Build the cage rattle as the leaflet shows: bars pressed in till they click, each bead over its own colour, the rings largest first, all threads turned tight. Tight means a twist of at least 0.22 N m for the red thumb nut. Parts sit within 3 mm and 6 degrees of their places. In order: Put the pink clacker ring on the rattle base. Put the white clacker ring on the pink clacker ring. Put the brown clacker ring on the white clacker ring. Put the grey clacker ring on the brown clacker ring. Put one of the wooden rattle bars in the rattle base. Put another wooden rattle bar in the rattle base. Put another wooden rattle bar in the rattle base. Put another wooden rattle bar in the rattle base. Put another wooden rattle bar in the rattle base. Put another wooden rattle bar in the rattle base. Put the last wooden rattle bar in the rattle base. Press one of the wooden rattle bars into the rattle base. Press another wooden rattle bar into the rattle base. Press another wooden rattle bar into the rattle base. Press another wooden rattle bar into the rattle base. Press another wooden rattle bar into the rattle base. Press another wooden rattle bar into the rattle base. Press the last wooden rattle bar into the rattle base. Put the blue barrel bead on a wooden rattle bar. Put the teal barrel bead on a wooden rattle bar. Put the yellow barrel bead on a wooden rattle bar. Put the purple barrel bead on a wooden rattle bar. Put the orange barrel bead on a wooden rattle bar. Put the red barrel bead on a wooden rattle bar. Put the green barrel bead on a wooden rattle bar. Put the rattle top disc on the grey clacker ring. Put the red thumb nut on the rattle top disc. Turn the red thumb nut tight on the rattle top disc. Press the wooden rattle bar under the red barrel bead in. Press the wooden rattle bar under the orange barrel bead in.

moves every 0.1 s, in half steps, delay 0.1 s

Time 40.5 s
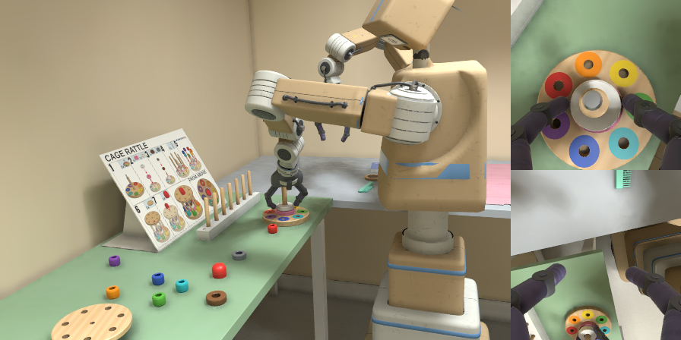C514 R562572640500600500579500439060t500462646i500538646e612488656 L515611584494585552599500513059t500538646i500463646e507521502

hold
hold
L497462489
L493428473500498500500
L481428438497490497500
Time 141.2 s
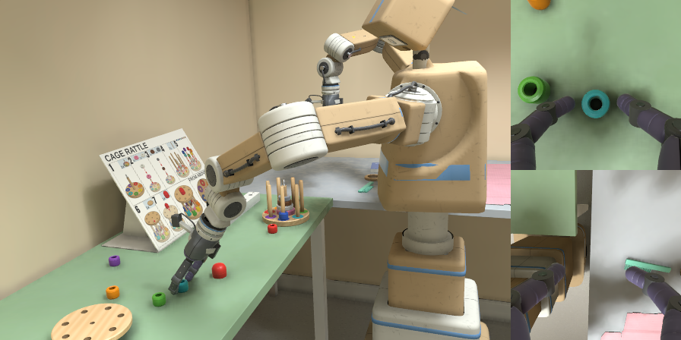C514 R560572640500600500538500592060t500461646i500538647e611491658 L452617481451585520538500592042t500530646i500471646e514530426

Lt500489500i500512500
hold
Lt500490500i500511500
Lt500498499i500505498
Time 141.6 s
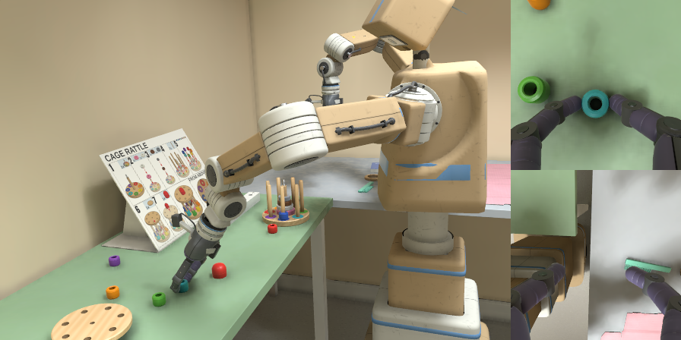C514 R560572640500600500538500592060t500461646i500538647e611491658 L452617481451585520538500592024t500521646i500480647e514530426

Lt500495498i500509496
Lt500493497i500512495
L508480509t500492497
L518446521t500491497
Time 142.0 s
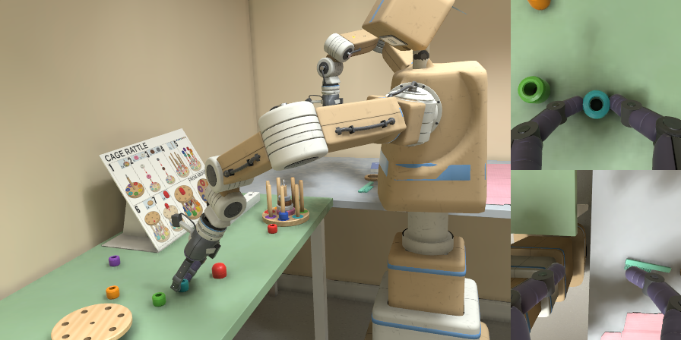C514 R560572640500600500538500592060t500461646i500538647e611491658 L452616481451585520538500592023t500521645i500481646e514530426

L536428546500504500500
L557436573500510500500i500511497
L574450593500514500500
L578460600499516499500e467462560
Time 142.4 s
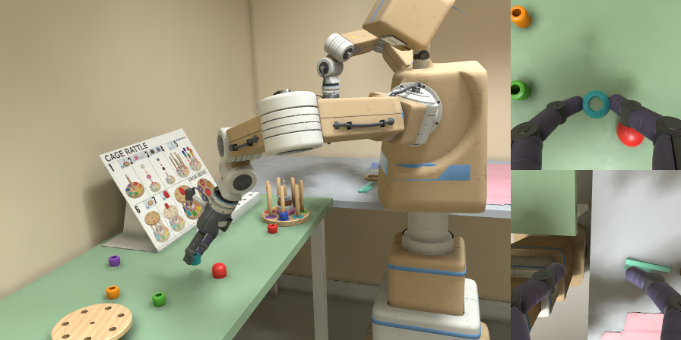C514 R560572640500600500538500592060t500461646i500538647e611491658 L463604495452584524544500590023t500520645i500481646e512524429

L578464600499514499500
L581464603499514499500
L579466599499514499500
L581466600500514500500
